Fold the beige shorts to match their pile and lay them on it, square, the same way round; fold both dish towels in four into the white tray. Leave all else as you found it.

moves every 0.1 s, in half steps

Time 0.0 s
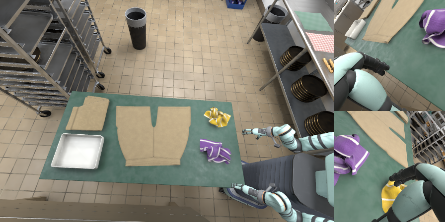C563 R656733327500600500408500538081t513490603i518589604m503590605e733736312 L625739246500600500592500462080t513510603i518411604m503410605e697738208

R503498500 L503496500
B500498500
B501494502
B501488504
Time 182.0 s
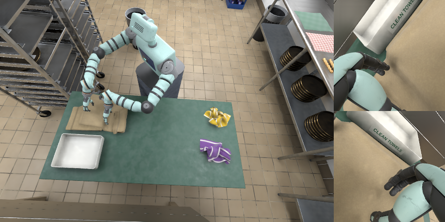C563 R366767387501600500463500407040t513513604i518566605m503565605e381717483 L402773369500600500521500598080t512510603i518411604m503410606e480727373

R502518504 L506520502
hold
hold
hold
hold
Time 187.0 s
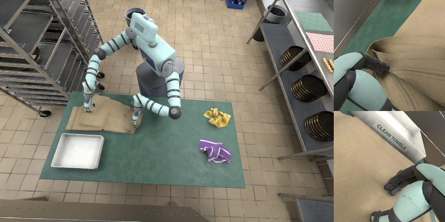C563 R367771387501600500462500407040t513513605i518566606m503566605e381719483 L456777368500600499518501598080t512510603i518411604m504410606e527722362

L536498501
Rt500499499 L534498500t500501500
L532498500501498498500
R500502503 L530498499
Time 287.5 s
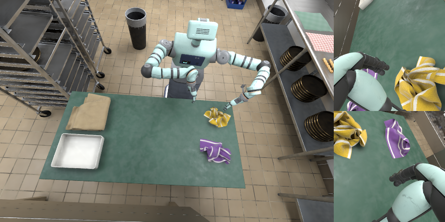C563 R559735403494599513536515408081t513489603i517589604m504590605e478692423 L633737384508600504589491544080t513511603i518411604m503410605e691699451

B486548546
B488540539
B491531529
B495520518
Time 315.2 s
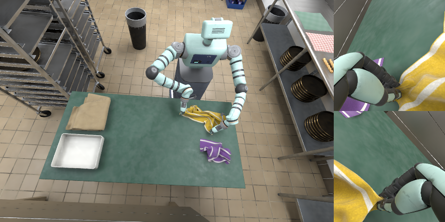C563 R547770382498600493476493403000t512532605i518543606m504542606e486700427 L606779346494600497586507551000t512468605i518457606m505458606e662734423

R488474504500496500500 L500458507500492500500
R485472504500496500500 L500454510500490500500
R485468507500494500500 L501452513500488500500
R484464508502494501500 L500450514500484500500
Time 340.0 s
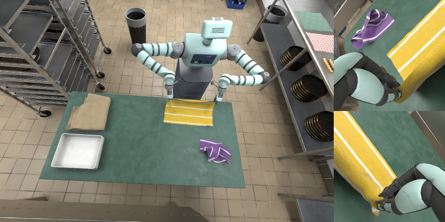C563 R521754406499599514507514401000t512532605i518543606m504541606e459687464 L612753403500599514503486599000t512468605i518457606m505458605e688703429

R500502490496502499500 L501504488496502499500
R499504484496502499500 L500508486494502501500
R499506484494502501500 L500510483494500501500
R499506484494502501500 L500510483493502500500
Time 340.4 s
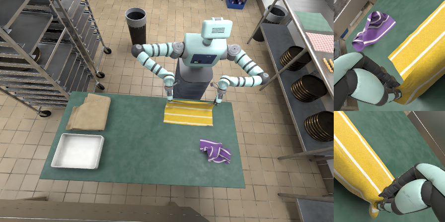C563 R520755403500599512506512401000t512532605i518543606m504541606e460688462 L612755400500599511504489599000t512468605i518457606m505458605e687706428

R497506483493502500500 L500510483493502500500
R498508482493502500500 L500512480493500500500
R498510482493502500500e507506483 L498514479493500500500
R498512482493502500500e507506483 L498514479493500500500
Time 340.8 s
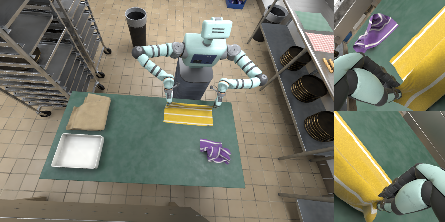C563 R520758399500600507505507400000t512532605i518543606m504541606e460690460 L612758395501600507505493600000t512468605i518457606m505458605e687710428

R497514480491502499500e505508486 L499514477492500501500
R497516480490500500500 L499516477492502501500
R498516479490500500500 L498516479490500500500
R498516479490500500500 L498516479490500500500
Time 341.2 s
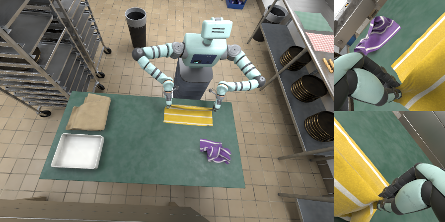C563 R519762393500600500504500400000t512532605i518543606m504541606e461692458 L611762389500600500505500600000t512468605i518457606m505458605e686714428

R497516480490500500500 L499516477490500500500
R497514480491500499500 L499516477490500500500
R497514483493500500500 L498516479492500501500
R497514483492500501500 L498514479492500501500
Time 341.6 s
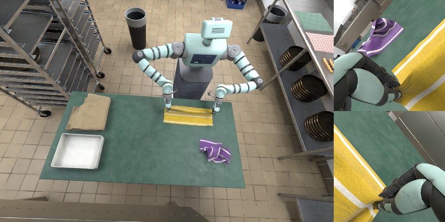C563 R518766388501600494504494400000t512532605i518543606m504541606e461695456 L610767383500600493505507600000t512468605i518457606m505458605e684718428

R497514483490500500500 L498514479492500501500
R497514483491500499500 L498512482490500500500
R496512485493500500500 L500512483490500500500
R498510486493500500500 L500512483492500501500
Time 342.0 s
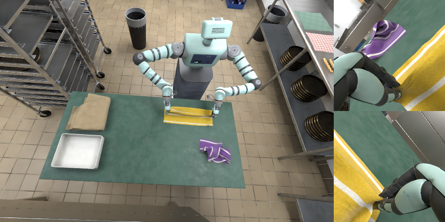C563 R517770384501599487504487401000t512532605i518543606m504541606e462698454 L610770378500599487505513599000t512468605i518457606m505458605e683722428

R499510487493500500500 L499510484494500501500
R498508489494500501500 L499508487494500501500
R499506492494500501500 L498508489494500501500
R501502496
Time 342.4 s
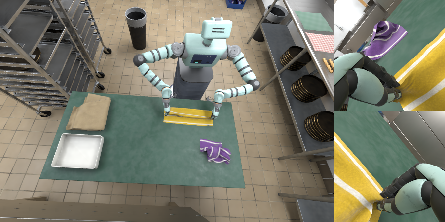C563 R517773380501599483504483402000t512532605i518543606m504541606e462700453 L609773374499599483505517598000t512468605i518457606m505458605e682725428

R500500500
hold
R500496503
L503496500
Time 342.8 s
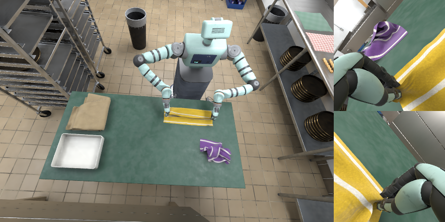C563 R516773380501598483504483402000t512532605i518543606m504541606e462701452 L609773374499598483505517598000t512468605i518457606m505458605e682725428

R500492497 L502494497
R499488492500502500500 L503490492
R500488490 L501490491
R500490490500502500500 L501492491
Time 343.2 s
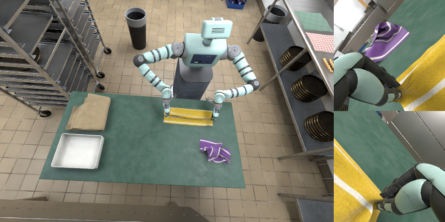C563 R516772378501599483503483402000t512532605i518543606m504541606e463700452 L609772372499598483505517598000t512468605i518457606m505458605e682724427

hold
R501496498500502500500 L503498500500500500500
R500502500503502500500 L502502501503500500500
R502508501504500501500 L502508501504500501500
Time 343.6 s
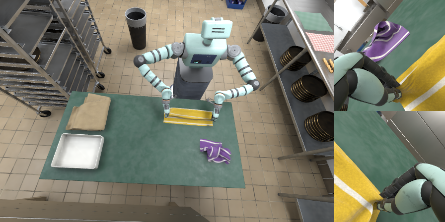C563 R516772377501599484502484401000t512532605i518543606m504541606e463700451 L609772371499599484505516599000t512468605i518457606m505458605e681724427

R500512503504500501500 L502510501504500501500
R500512503506500499500 L503512502506500499500
R500508503507500500500 L502510504506500499500
R500506503506500502500 L502508504506500499500
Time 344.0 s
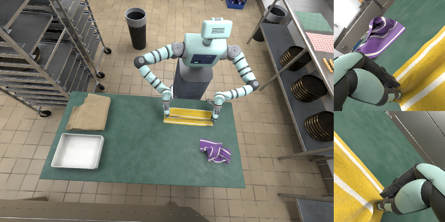C563 R516775378501599488502488401000t512532605i518543606m504541606e464701450 L609775372500599488505512599000t512468605i518457606m505458605e681725427

R499506504504500501500 L502506504506500499500
R499506504504500501500 L502506504504500501500
R499504504504500501500 L502504504504500501500
R502502504504500501500 L502504504504500501500
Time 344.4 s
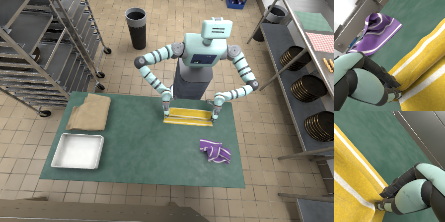C563 R516777378500600492502492400000t512532605i518543606m504541606e464702449 L609777372500600492505508600000t513468605i518457606m505458605e680725427

R502502504504500501500 L502504504504500501500
R501500506503500500500
L502500504503500500500
R500498503 L502498504
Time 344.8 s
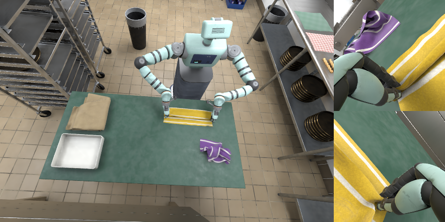C563 R516778379500600494502494400000t512532605i518543606m504541606e464702449 L609778373500600494505506600000t513468605i518457606m505458605e680725427

hold
hold
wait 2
R500498503 L502498501
R500500503 L502500501
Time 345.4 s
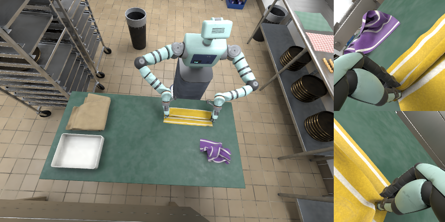C563 R516778379500600494502494400000t512532605i518543606m504541606e464702449 L610778373500600495505505600000t513468605i518457606m505458605e680725427

R502500501
R500500500 L500500503
R499500502
R500500503 L503500502
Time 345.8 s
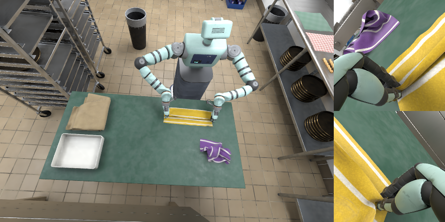C563 R516779379500600494502494400000t512532605i518543606m504541606e464702448 L609778373500600495505505600000t513468605i518457606m505458605e680726427

R502500501
L502500501
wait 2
R500500500 L501498498t502480492i498514494
R500500497t502513495i499493497m500501498 Lt501490496i499505498m499499499
